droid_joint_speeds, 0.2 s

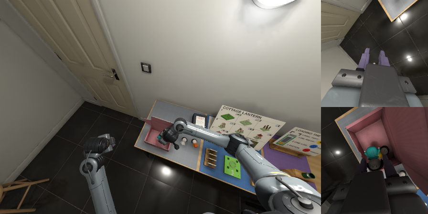R joints 28 32 -55 98 -65 -51 86, 422 -114 143, 23 14 -96, 57 -82 1, 49. L joints 2 -5 4 110 -26 -95 -71, 490 211 246, 31 -3 -95, -95 2 -31, 30. Torso joints 652. Base. Camera 224 -24 949, 49 -18 -85, -35 -94 0

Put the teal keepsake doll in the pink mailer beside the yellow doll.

[0.01, -0.41, -0.06, -0.62, 0.70, -0.16, -0.17, 0.52, 0.00, 0.00, 0.00, -0.01, 0.00, 0.00, 0.00, 0.68, 0.001, 0.000, 0.000, 0.00]
